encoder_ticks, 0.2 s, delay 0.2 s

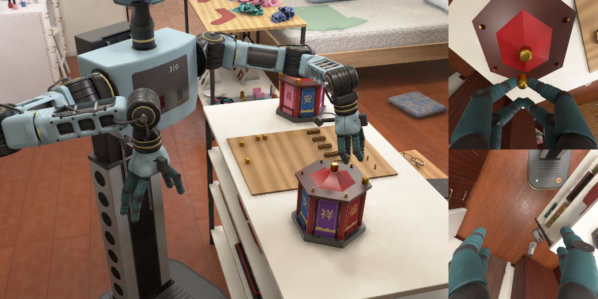R joints 121 72 -105 122 105 -97 -40, 386 -276 314, 0 0 -100, 0 100 0, 112, tips 19 -66 131, 19 66 131, -19 66 131, -19 -66 131. L joints 78 44 -68 87 -113 96 148, 582 259 256, 23 9 -97, -35 94 1, 12, tips 18 13 130, 19 -15 131, -19 -5 130, -19 5 130. Torso joints 732. Base. Camera 1118 -829 979, -58 63 -51, 74 68 -1
3425,2869,848,3441,3247,945,1593,112,19,-66,131,19,66,131,-19,66,131,-19,-66,131,2934,2549,1277,3036,767,3140,3733,12,18,13,130,19,-15,131,-19,-5,130,-19,5,130,732,0,0,2048

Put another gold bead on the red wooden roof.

3425,2869,849,3442,3248,945,1593,112,19,-66,131,19,66,131,-19,66,131,-19,-66,131,2938,2394,1245,2875,726,3079,3676,0,18,-2,124,19,11,118,-19,15,118,-19,-15,118,732,0,0,2048
